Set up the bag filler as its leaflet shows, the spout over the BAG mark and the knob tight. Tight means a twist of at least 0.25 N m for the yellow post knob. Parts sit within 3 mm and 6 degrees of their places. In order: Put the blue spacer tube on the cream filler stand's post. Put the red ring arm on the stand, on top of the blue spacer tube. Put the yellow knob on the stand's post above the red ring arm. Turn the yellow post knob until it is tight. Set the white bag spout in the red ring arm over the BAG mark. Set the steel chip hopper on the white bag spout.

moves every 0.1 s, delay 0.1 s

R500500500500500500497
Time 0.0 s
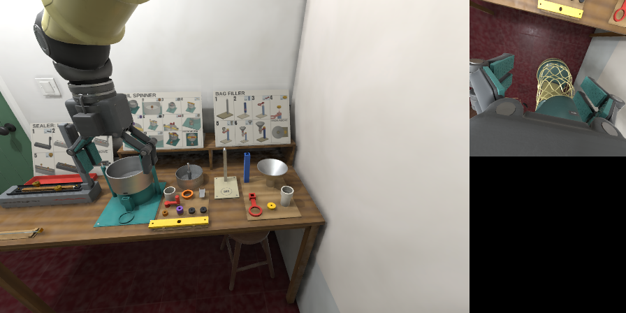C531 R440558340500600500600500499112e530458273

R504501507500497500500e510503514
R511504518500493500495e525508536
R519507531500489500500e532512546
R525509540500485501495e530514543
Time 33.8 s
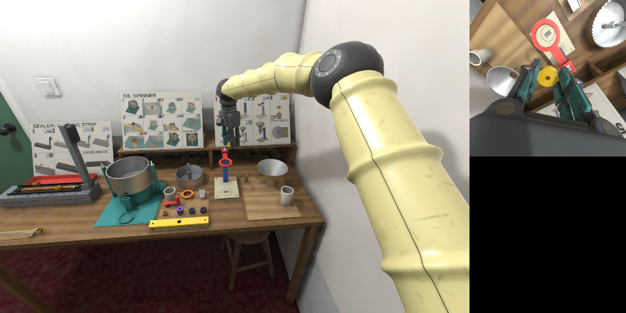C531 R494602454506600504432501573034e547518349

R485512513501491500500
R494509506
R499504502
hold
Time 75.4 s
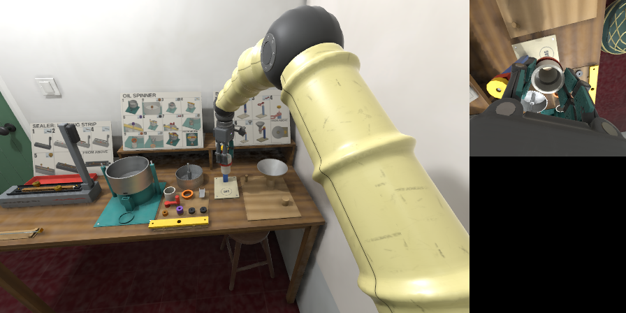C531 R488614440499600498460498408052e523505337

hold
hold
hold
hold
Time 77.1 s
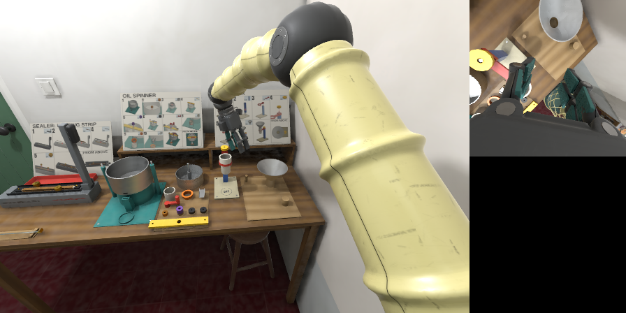C531 R505599439536593494561472426054e526504337

R521503499491459489496
R521505500491459489500
R519509500492459489496e510487493
R519512500492459489500e514487493
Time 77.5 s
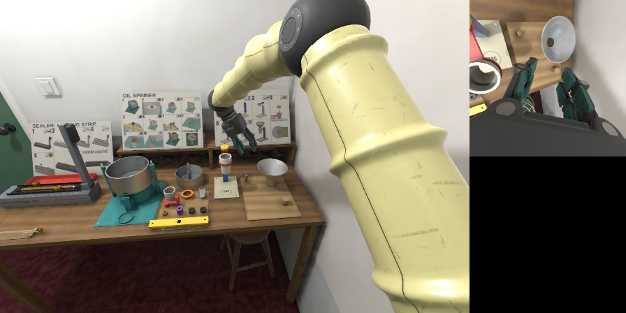C531 R514601439550586509586453478046e529500335

R520520500492460489496e515491496
R520530500492461490500
R517539501493468492500
R513545501496478494500
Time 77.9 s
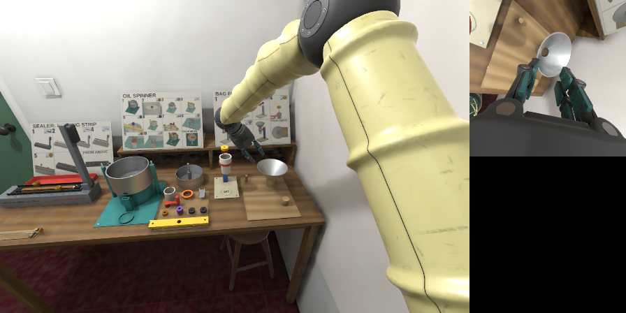C531 R522611439551581529574441533040e535496333

R508543501498487497500e499515512
R503534500e499515512
R501521500500499500500
R500509499
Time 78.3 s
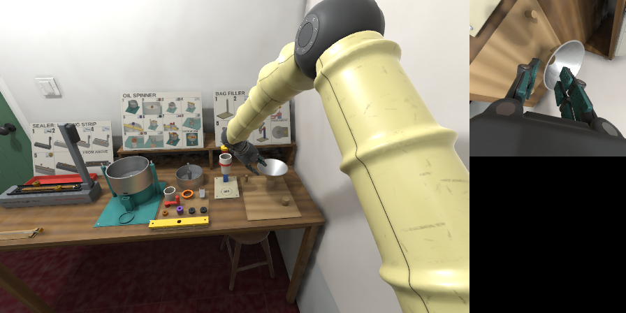C531 R525628440550580535565439546040e536502337

hold
hold
hold
R505507504500500500497
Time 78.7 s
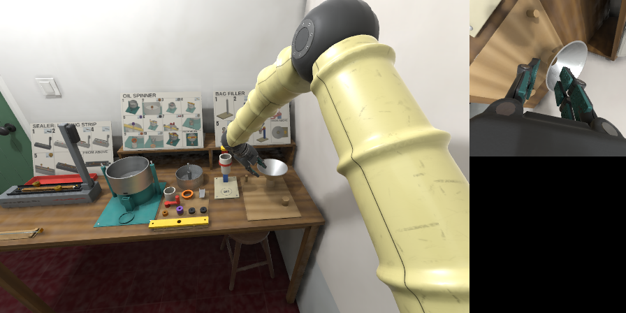C531 R525629440550580535565439546040e535503338

R509513507
R512518509500500500496
R514519509500500500497
R512517508
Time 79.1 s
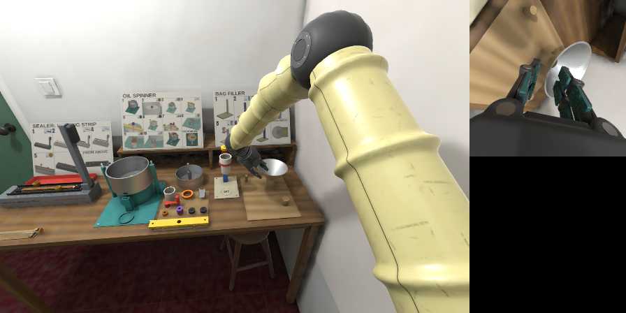C531 R529635443550580534565440546034e536506341

R509512506501500500500
R505506503
hold
hold
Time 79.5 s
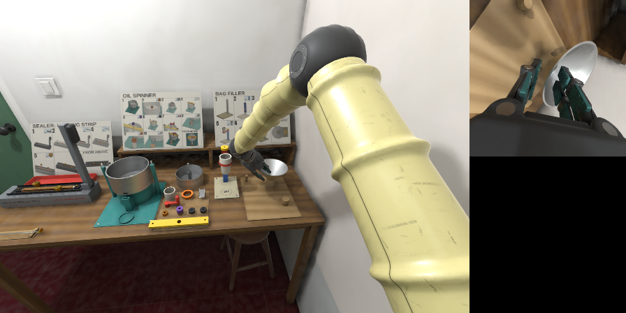C531 R533639445550579535565439546034e537510344

R499500500500500500466
hold
R500500500
hold
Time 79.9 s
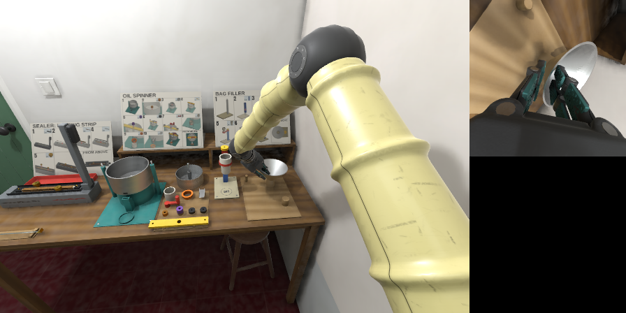C531 R533639445550579535565439546009e536510344

hold
hold
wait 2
R500486500e506493496
R500472500e509485491
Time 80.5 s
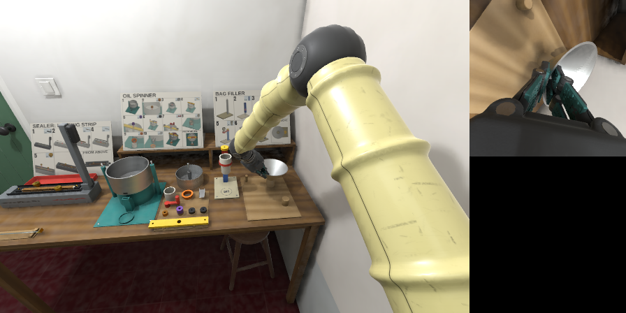C531 R533639445550579535565439546007e537510344

R500456500e511477486
R499449499e511475483
R498445500e510474481
R497446499e508476482
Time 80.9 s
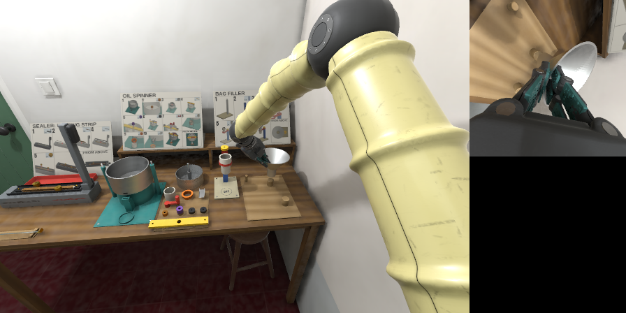C531 R532620445549580535565439546007e541502338

R493447498e505477482
R487448497e501480482
R478452495e495483483
R471456493e489486485
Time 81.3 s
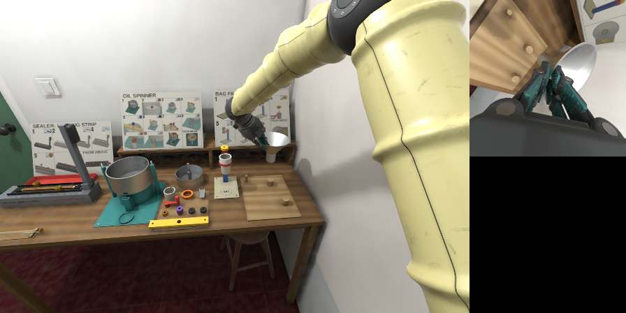C531 R528597444549580535565440546007e544492331

R463463491e483489487
R457471489e478493489
R452480488e474497492
R450487488e472500494
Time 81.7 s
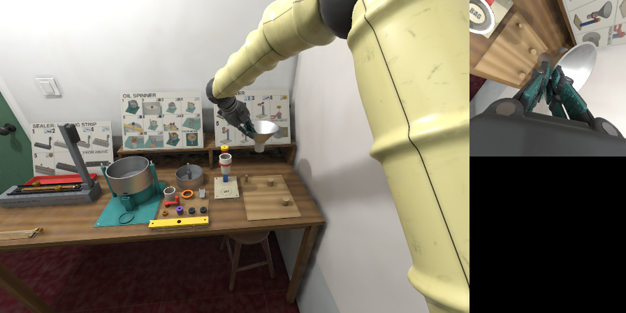C531 R512583440550580535565440546007e538487325

R448494487e469503496
R448498487e469506497
R449500487e469508497
R452501488e477510502
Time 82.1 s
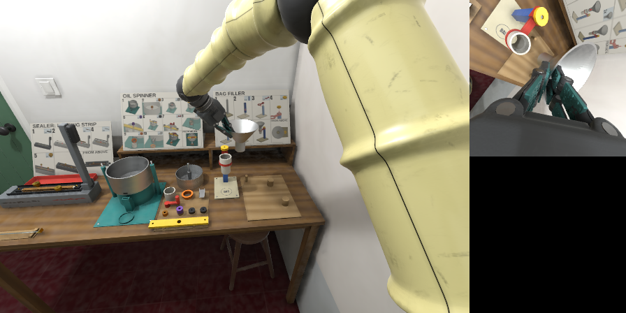C531 R490581434550580534565439546007e525488322

R465506491e491511509
R480511495e497510509
R493509498
R498503499
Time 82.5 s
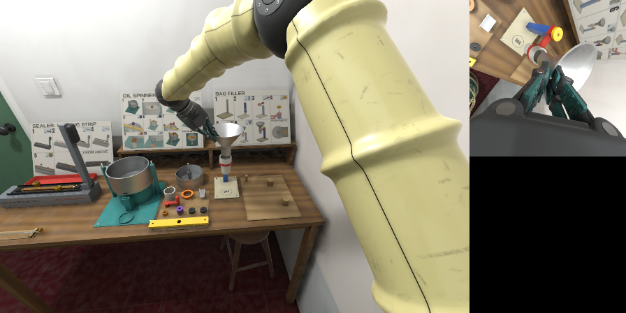C531 R476584431550580534565439546007e519492324

hold
hold
R500503501500500499500
R499507501501500499500
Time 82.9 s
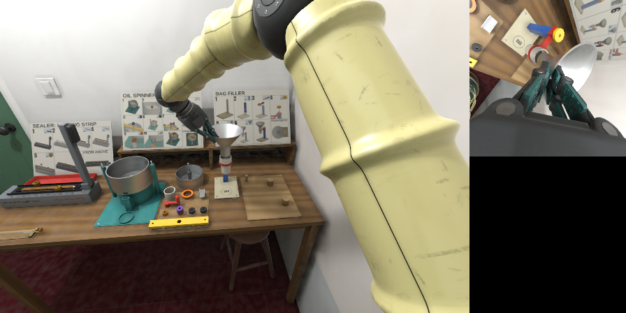C531 R476584431550580535565440546007e519492325

R498508500501500499500
R499507499
R500508499e502504505
R501510500e507506509
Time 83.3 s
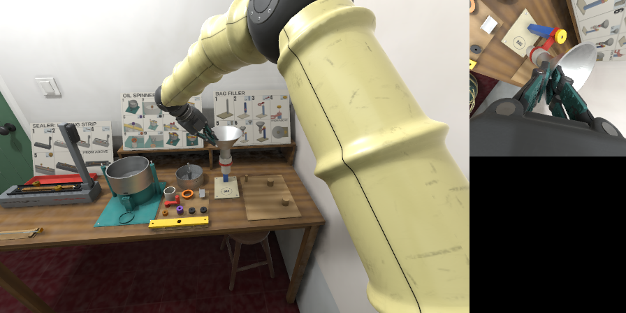C531 R476588431550579535565439545007e517494325

R501512500e508507510
R500511500e506506508
R499506500e503504505
hold
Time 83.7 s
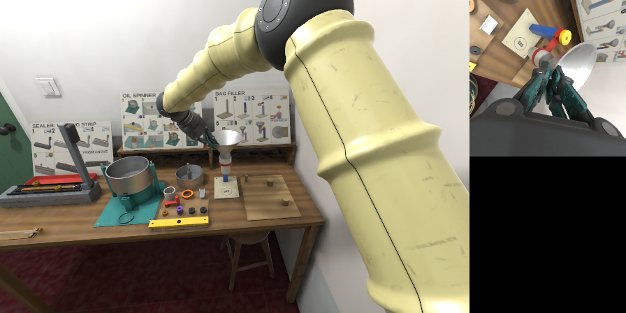C531 R476593431550579535565439545007e520497329

R500500499
hold
R500500499500500500520
hold
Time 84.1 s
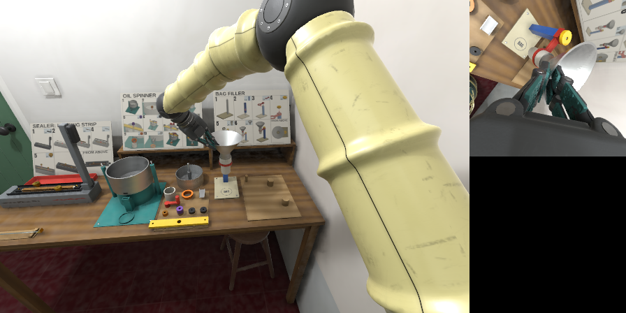C531 R476593431550579536564438545007e520497329

R500500500
hold
R499498499500500500504
R494490495
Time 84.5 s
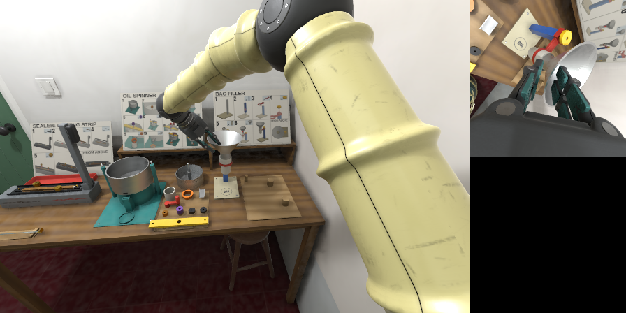C531 R476593431551579535564438545030e520497329

R488479491500500500511
R482468488
R480460486500500500526e495488486
R484455489e499488487
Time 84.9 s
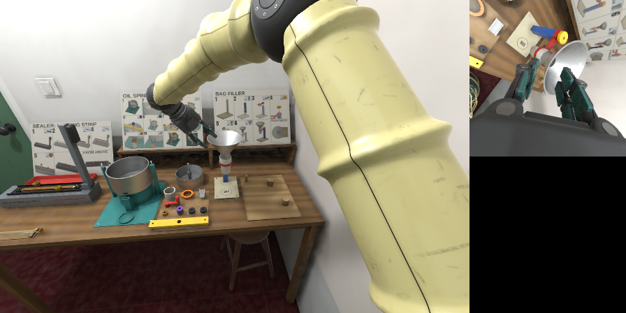C531 R470583427550579536564438545046e518494326

R491454493500500500526
R496463496
R497473498
R498487499
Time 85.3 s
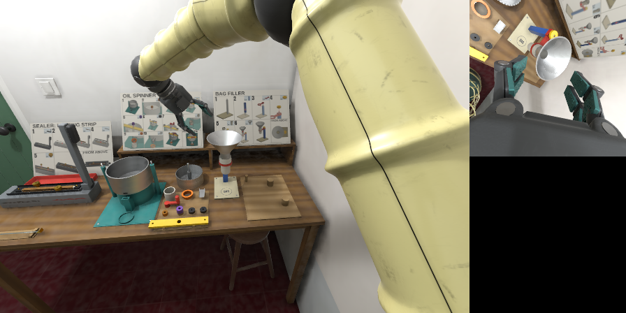C531 R466565424550579536564438545080e518488320

hold
hold
hold
hold
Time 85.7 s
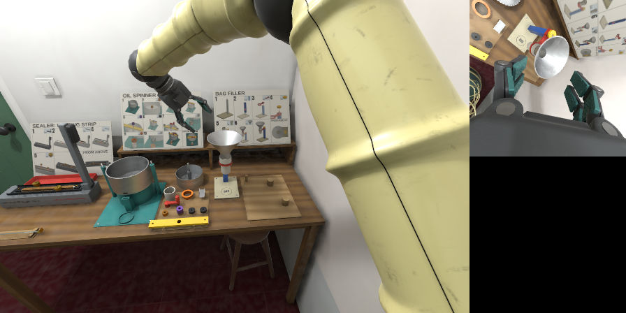C531 R466563424550579536564438545080e518487319

hold
hold
hold
hold
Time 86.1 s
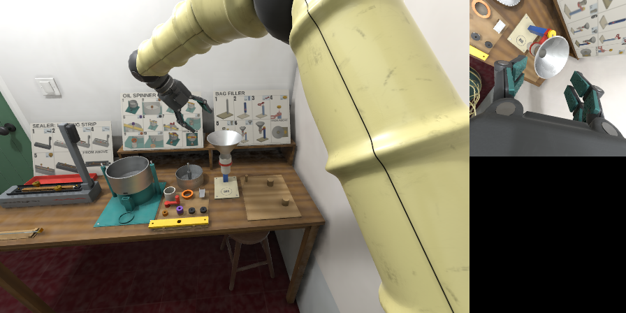C531 R466563424550579536564438545080e518487319

done
